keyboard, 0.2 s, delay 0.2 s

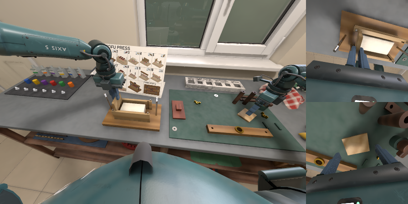R 533 411 346, 0 100 0, 85 0 52, 97. L -180 338 359, 0 100 0, 99 0 -11, 9. Base. Camera 481, 0 72 69, 100 0 0

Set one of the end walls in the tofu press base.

L> f8 x9
